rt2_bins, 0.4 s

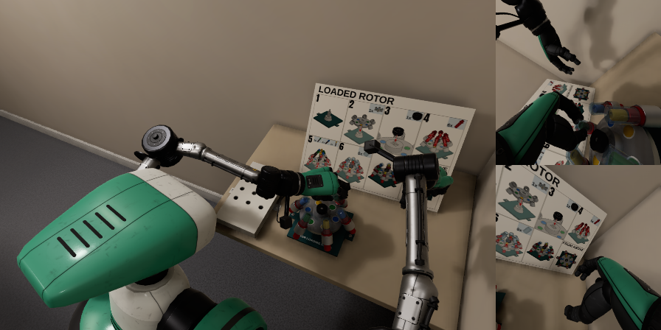R 645 -353 149, 0 -1 -100, 98 -19 0, 59, tips 15 10 124, 24 83 126, 6 84 125, -10 40 66, -21 39 59. L 591 -182 77, 49 -15 -86, -51 75 -42, 15, tips 14 -31 124, 20 -62 125, 6 -61 125, -10 -42 57, -22 -42 52. Base. Camera 86 -391 806, 47 49 -73, 62 -78 -12

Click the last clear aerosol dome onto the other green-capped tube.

0 128 128 128 128 128 128 99 128 128 128 128 128 128 128 128 128 128 128 128 128 128 128 132 127 122 128 128 128 254 126 135 135 128 126 129 129 124 131 128 127 127 129 128 127 128 128 128
